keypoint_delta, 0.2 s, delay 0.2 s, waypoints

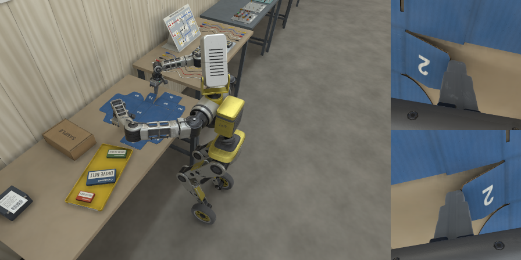R -253 1153 1493, -13 99 -5, -41 -10 -91, 0. L -422 1154 1128, -4 99 12, -43 9 -90, 0. Base. Camera 1199, 2 72 70, 100 -3 0

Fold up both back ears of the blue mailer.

R510531510493500503490498495 L495530490499500495503499503 B500500500
